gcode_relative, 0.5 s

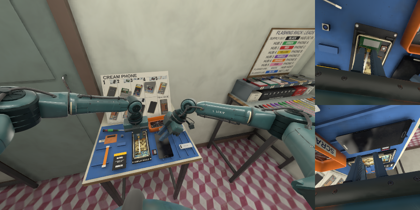R 448 -94 49, -1 57 -82, -100 -2 0, 25. L 485 21 23, 0 0 -100, 3 -100 0, 15. Base. Camera 115 -16 480, 80 -14 -58, -18 -98 0

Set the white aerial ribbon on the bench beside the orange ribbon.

T2 G91 G1 X-0.1 Y0.0 Z0.0 A0.0 B-0.6 C0.0 S5.9
